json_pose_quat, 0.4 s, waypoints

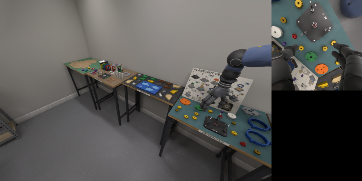R 551 -662 116, -1 0 -100, 2 100 0, 112, tips 0 -71 177, 15 63 178, -15 63 178. Base. Camera 140 -25 613, 82 -15 -56, -18 -98 -1
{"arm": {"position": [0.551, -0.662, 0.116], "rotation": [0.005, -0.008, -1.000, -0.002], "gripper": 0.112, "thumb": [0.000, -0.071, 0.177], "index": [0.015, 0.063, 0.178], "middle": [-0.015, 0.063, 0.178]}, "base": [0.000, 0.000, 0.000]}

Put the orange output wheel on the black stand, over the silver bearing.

{"arm": {"position": [0.619, -0.646, 0.097], "rotation": [0.004, -0.147, -0.989, -0.001], "gripper": 0.084, "thumb": [0.000, -0.057, 0.177], "index": [0.015, 0.047, 0.178], "middle": [-0.015, 0.047, 0.178]}}
